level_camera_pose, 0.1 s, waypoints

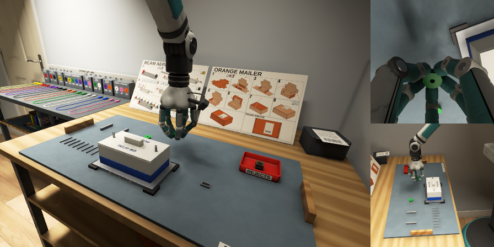R -13 243 506, 1 100 1, -98 0 19, 19, tips 0 -17 146, 17 -6 146, 10 14 146, -11 14 146, -17 -5 146. Base. Camera 338, 2 38 92, 100 -5 0
R497561376501600501402500519019t500500500i500500500m500500500r500500500l500500500 B500500500

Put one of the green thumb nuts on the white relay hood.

R490551362500600500409500458004t500512494i483506490m489485489r511486491l518506490
